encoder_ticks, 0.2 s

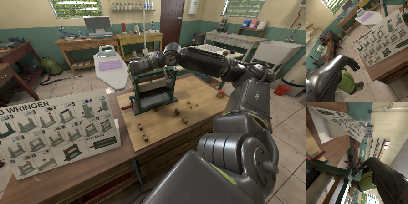R joints 129 81 -113 118 89 -37 -50, 515 -305 283, 79 -19 -58, 26 96 4, 7, tips 15 31 125, 16 63 126, 6 44 74, -10 41 66, -21 39 60. L joints 132 82 -85 119 103 -94 26, 352 330 340, 0 0 -100, -97 26 0, 40, tips 14 -20 124, 24 -74 126, 7 -75 125, -10 -40 66, -22 -40 59. Torso joints 432. Base. Head -41 42. Camera 84 -55 528, 56 -49 -67, -65 -76 0
3510,2964,760,3388,3065,1625,1473,7,15,31,125,16,63,126,6,44,74,-10,41,66,-21,39,60,3547,2980,1083,3396,3222,983,2345,40,14,-20,124,24,-74,126,7,-75,125,-10,-40,66,-22,-40,59,432,0,0,2048,1583,2526

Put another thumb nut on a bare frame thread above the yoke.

3511,2962,761,3388,3064,1624,1476,7,15,31,125,16,62,126,6,44,75,-10,41,66,-21,39,60,3547,2980,1083,3396,3222,983,2345,40,15,-19,124,24,-74,126,7,-75,125,-10,-40,65,-21,-40,59,432,0,0,2048,1584,2526
